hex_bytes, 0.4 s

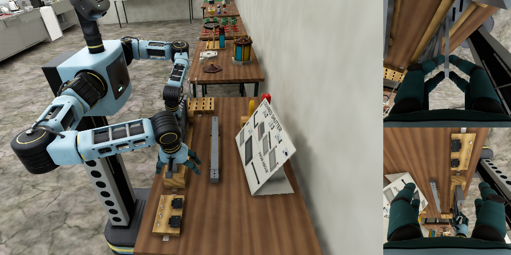R -86 552 544, 3 95 31, -100 0 9, 112, tips 19 -66 131, 19 66 131, -19 66 131, -19 -66 131. L -149 662 928, -15 95 26, -84 2 -55, 3, tips 19 9 131, 19 -10 131, -19 -10 130, -19 9 131. Base. Camera 892, -4 59 81, 100 8 0

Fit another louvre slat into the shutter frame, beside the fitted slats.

8008008008008008000008008008008008008008008008008008008008C97E08267EB6EB80DFFF800800800800800800800800800800800800800800800
